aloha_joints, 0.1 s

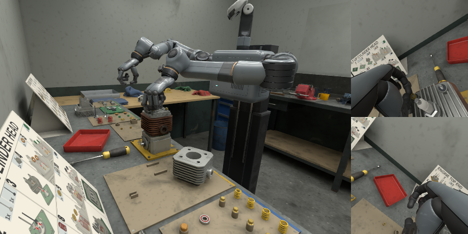R joints 58 109 -54 133 75 -57 58, 529 -327 236, 0 0 -100, 100 -10 0, 9, tips 17 28 107, 26 64 109, 6 43 74, -13 40 67. L joints 78 42 -71 111 49 -91 93, 580 -9 180, 0 0 -100, -99 -15 0, 0, tips 16 -45 105, 25 -55 107, 6 -45 64, -14 -43 57. Torso joints 670. Base. Camera 977 584 379, -62 -73 -29, -77 64 4
[1.353, 0.725, -1.245, 1.939, 0.847, -1.596, 1.618, 0.00, 0.016, -0.045, 0.105, 0.025, -0.055, 0.107, 0.006, -0.045, 0.064, -0.014, -0.043, 0.057, 1.006, 1.895, -0.948, 2.315, 1.307, -1.003, 1.010, 0.09, 0.017, 0.028, 0.107, 0.026, 0.064, 0.109, 0.006, 0.043, 0.074, -0.013, 0.040, 0.067, 0.670, 0.000, 0.000, 0.000]

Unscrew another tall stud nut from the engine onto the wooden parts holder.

[1.352, 0.722, -1.248, 1.936, 0.849, -1.594, 1.616, 0.00, 0.018, -0.047, 0.104, 0.024, -0.050, 0.105, 0.006, -0.044, 0.064, -0.013, -0.043, 0.057, 1.006, 1.896, -0.947, 2.315, 1.308, -1.002, 1.009, 0.09, 0.018, 0.027, 0.107, 0.026, 0.064, 0.109, 0.006, 0.043, 0.074, -0.013, 0.040, 0.066, 0.670, 0.000, 0.000, 0.000]
